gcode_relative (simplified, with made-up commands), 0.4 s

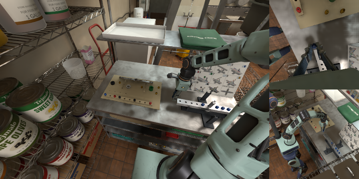R 478 -19 115, 0 1 -100, 100 1 0, 18. Base. Camera -4 154 678, 65 16 -75, 24 -97 0

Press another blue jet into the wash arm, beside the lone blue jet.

G91 G1 X6.2 Y-92.3 Z2.8 A-0.2 B-0.1 C0.0 S0.0
